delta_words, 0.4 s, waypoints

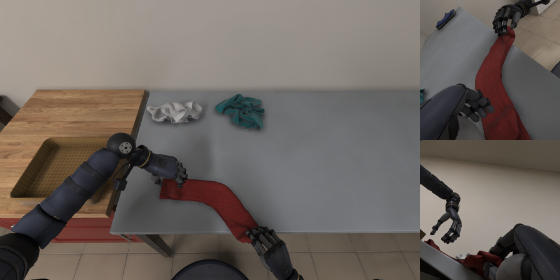R 124 662 136, -58 31 75, -19 -95 24, 0, tips 15 48 120, 16 62 126, 3 56 123, -12 54 122, -28 56 109. L -138 623 295, 0 100 0, -100 0 4, 50, tips 15 -15 124, 21 -79 126, 4 -79 125, -12 -79 122, -28 -82 109. Base. Head 0 52. Camera 1477, 0 79 62, 100 0 0

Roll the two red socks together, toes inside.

R up 4 tipnear 4 tipright 3t504523487i503477491m501495497r500500500l500500500 L left 1 up 1 tipright 1 close 1t500500500i500500500m500500500r500500500l500500500 B500500500
